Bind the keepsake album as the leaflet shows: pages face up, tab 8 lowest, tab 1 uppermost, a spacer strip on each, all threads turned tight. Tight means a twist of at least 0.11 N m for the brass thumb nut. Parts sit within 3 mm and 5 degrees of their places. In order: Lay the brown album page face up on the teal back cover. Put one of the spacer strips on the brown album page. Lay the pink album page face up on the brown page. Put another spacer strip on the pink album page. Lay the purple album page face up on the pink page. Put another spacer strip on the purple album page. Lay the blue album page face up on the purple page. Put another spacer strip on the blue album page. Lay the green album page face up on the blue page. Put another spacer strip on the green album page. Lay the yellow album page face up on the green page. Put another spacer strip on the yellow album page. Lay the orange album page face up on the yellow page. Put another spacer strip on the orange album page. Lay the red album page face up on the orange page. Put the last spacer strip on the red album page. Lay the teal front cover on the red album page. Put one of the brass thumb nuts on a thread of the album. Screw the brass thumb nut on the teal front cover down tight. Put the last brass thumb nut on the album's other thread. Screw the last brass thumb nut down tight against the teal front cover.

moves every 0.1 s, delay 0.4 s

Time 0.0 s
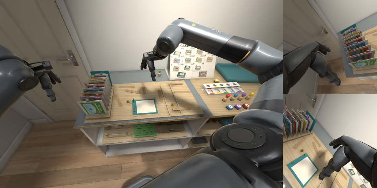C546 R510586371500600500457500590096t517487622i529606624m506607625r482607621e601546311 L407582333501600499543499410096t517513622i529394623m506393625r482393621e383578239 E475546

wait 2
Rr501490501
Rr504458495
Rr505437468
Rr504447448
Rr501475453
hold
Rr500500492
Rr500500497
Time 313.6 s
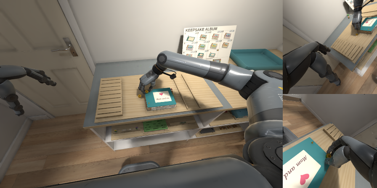C552 R508627355500600502405500469014t517533624i525565624m506562624r487542558e597566307 L417570301500600500480500402096t517513622i529394623m506393625r482393621e399516191 E492552

R501501500500530500500
R501501500501530500500
R501502501501531500500
R500502501500531500500
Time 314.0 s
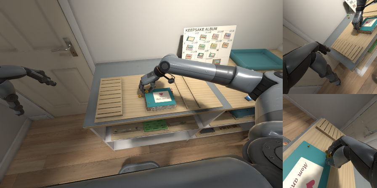C552 R508627355500600501400500500013t516533623i525565624m506561624r486543557e602564303 L417570301500600500480500402096t517513622i529394623m506393625r482393621e399516192 E492552

R500502501500533501500
R500502501501535501500
R500502501501537500500
R500502501501540500500
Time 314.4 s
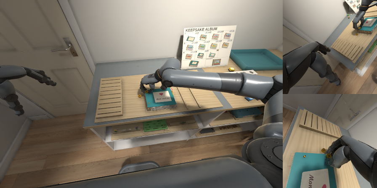C552 R508627354500600501413499549013t517533623i525565624m506561624r486543556e607564298 L417570302500600500480500402096t517513622i529394623m506393625r482393621e399516192 E492552

R500502501501544500500
R500502501500547500500
R500501502500549500500
R500501502501548499500e460526516
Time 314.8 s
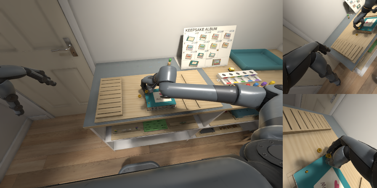C552 R508627354499600501444498583013t517533623i525564624m506561624r486543556e607571297 L417570302500600500480500402096t517513622i529394623m506393625r482393621e399516192 E492552

R500501502501541499500
R501501501500531499500m500497499
R501501501500517499500
R501501501500506499500
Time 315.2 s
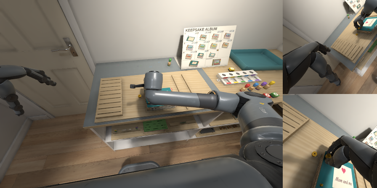C552 R508627354498600501510499599013t517532623i525564624m506560624r486543556e596584300 L417570301500600500480500402096t517513622i529394623m506393625r482393621e399516192 E492552

hold
hold
Rt502508498i500497499m500497499
Rt501503500i500499500m500499500
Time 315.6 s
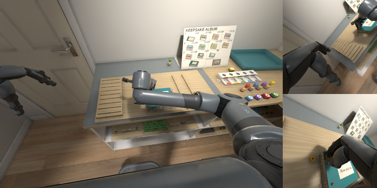C552 R508627354499600502546499589013t516532623i525564624m506561624r486543556e584591304 L417570301500600500480500402096t517513622i529394623m506393625r482393621e399516191 E492552

Rt500499500i500501500m500501500
Rt500499500i500501500m500502500
Rt500499500i500502500m500502500
Rt500498500i500503500m500503500
Rt500495499i500505500m500506500r500499502
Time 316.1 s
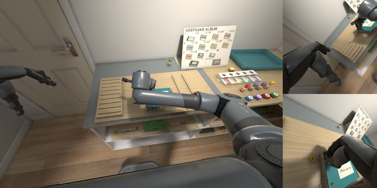C552 R508627354499600502546499589014t517531624i525564624m506561624r486543556e584591304 L417570301500600500480500402096t517513622i529394623m506393625r482393621e399516191 E492552

Rt500494499m500506500r500499505
Rt500496499i500501500r500499505
Rt500499500r500499505
Rr500499505
